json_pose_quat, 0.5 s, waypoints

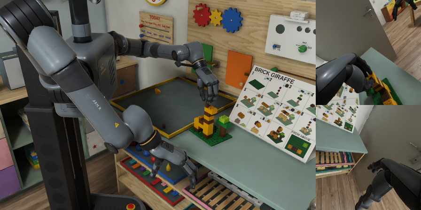R 395 -315 871, 0 0 -100, 100 0 0, 96, tips 17 -13 122, 29 106 123, 6 107 125, -18 107 121. L 507 154 899, 6 -8 -100, -65 75 -10, 16, tips 16 -31 123, 25 -63 125, 6 -63 124, -13 -40 67. Base. Camera 438 -987 1464, -11 88 -47, 99 12 -1
{"right": {"position": [0.395, -0.315, 0.871], "rotation": [0.000, -0.707, -0.707, 0.000], "gripper": 0.096, "thumb": [0.017, -0.013, 0.122], "index": [0.029, 0.106, 0.123], "middle": [0.006, 0.107, 0.125], "ring": [-0.018, 0.107, 0.121]}, "left": {"position": [0.507, 0.154, 0.899], "rotation": [0.013, -0.348, 0.936, -0.047], "gripper": 0.016, "thumb": [0.016, -0.031, 0.123], "index": [0.025, -0.063, 0.125], "middle": [0.006, -0.063, 0.124], "ring": [-0.013, -0.040, 0.067]}, "base": [0.000, 0.000, 0.000]}

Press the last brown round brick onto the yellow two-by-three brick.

{"left": {"position": [0.438, 0.163, 0.895], "rotation": [-0.016, -0.174, 0.984, -0.026], "thumb": [0.016, -0.031, 0.124], "ring": [-0.013, -0.040, 0.066]}}
